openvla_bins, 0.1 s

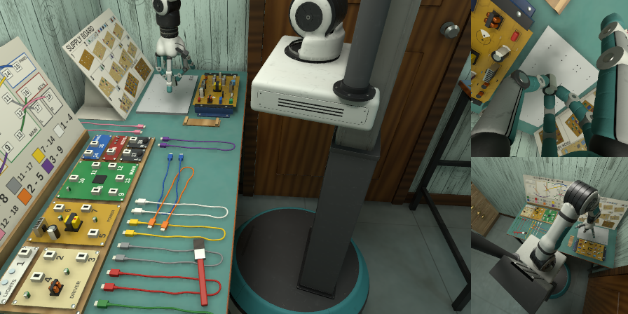R -221 -286 1250, -2 78 63, -95 -21 23, 16, tips 0 -15 146, 97 -32 142, 9 14 146, -10 13 146, -97 -32 142. Base. Camera 1461, 1 -78 -62

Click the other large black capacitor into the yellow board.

151 126 132 127 129 128 2 128 128 128 128 128 128 128 128 128 128 128 128 128 128 128 128 128 128
